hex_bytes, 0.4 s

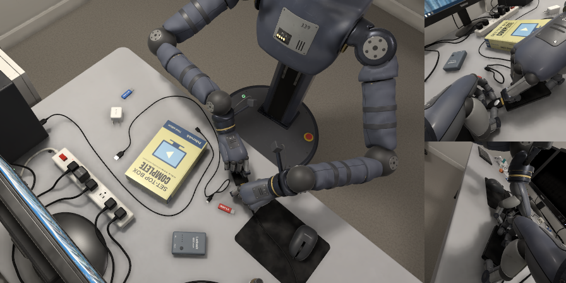R 150 1022 467, 7 98 -17, 41 -18 -89, 37, tips 19 10 110, 15 81 110, 7 43 74, -10 40 66, -22 39 59. L 171 1028 392, -8 94 33, 92 -5 38, 5, tips 13 -33 107, 18 -61 110, 6 -45 62, -10 -43 56, -22 -42 51. Base. Camera 1028, 6 88 48, 100 -7 0

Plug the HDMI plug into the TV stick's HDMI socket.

7FE80B802800800800C997FE82F7EC7F97F07FB8008008008008008008008008008158038137F38097C8FFF7FA7E07D681081C7D7800800800800800800800800800800800800
